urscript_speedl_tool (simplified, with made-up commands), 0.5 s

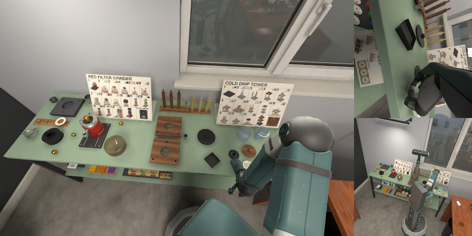R 357 854 258, 51 85 13, -26 0 97, 2, tips 18 33 106, 19 57 108, 6 44 69. Base. Head 48 54. Camera 861, 0 81 58, 100 0 0

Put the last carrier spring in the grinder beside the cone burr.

speedl(in_tool([-0.053, -0.001, -0.088, 0.00, 0.00, 0.00]), a=5)
rq_move(255)
set_thumb([0.000, 0.000, 0.000])
set_index([0.000, 0.000, 0.000])
set_middle([0.000, 0.000, -0.007])
set_base([0.000, 0.000, 0.000])
set_head([0.00, 0.00])
